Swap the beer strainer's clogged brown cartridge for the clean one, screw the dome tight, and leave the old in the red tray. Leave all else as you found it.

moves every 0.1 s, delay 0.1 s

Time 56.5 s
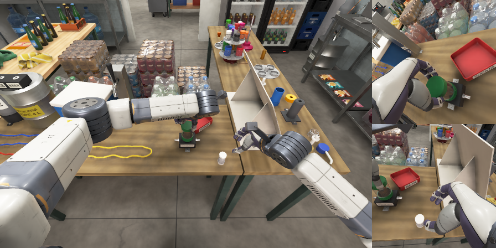C548 R550625340454587517535500594046t515516624i524577625m506577625r490540566l479539560e617606247 L505631368500600500572500431046t514485624i524424625m506424626r490457556l478459551e443575322 E510548

L501497500500456500500e538484503
L500497500500465500500t503487498e531482503
L500497500499476500500t503488498
Lm500505498
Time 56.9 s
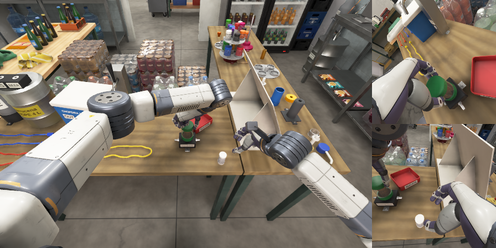C548 R550625340454587517535500594046t515516624i524577625m506577625r490540566l479539560e616606247 L505631368499600500599501484046t515485624i524424625m506424626r490457556l478459551e460570322 E510548

Li499505499
L500498500500500500500t502489499
Lt502488499
Lt501491499i499504500m500504499
Lt500497500i500501500m500501500
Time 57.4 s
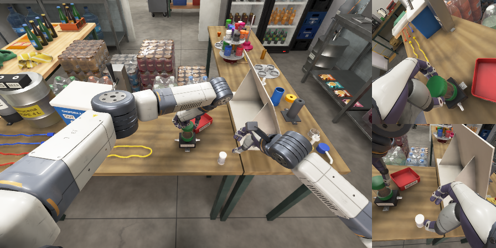C548 R550625340453587517535500594046t515516624i524577625m506577625r490540566l479539560e617606247 L505631368499600500599501486046t515485624i524423625m506424625r490457556l478459551e461570322 E510548

L500498501500501500500t500501500i500499500m500499500
L500498501500502500500t500504500i500497500m500497500
L500499500500505500500t500505500i500494500m500494500r500500501e494495501
L500501499500514500500t500506500i500493500m500492500r500500503l500501504e488494503
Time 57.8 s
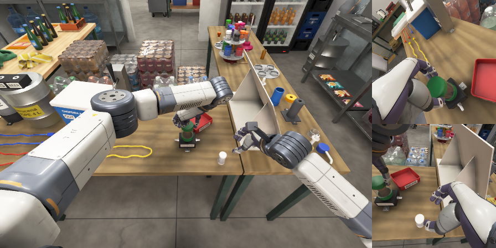C548 R550625340453587517535500594046t515516624i524577625m506577625r490540566l479539560e617606247 L505630368499600500598501483053t515488625i524420625m506420626r490457556l478459551e460569323 E510548

L500501500500524500500t500503500m500495500r500501504l500501503
L500501500500534500500r500503504l501503504
L500500500500541500500r500502505l501501504
L500500499499548500500r500500504l501501504e461486503
